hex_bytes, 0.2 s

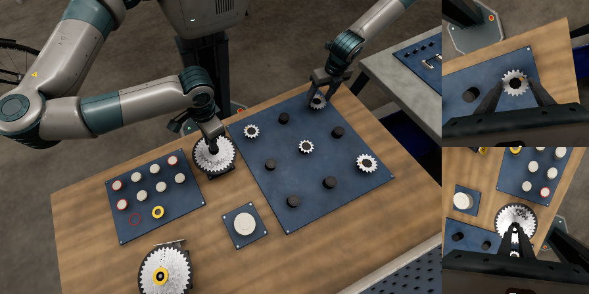R -70 638 315, 3 100 -4, -56 5 82, 16. L 346 753 557, -1 100 0, 97 1 26, 73. Base. Camera 799, -5 90 43, 100 6 0

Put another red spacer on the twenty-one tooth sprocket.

9508EF7B47ED80480194580580C744800800800815800800800
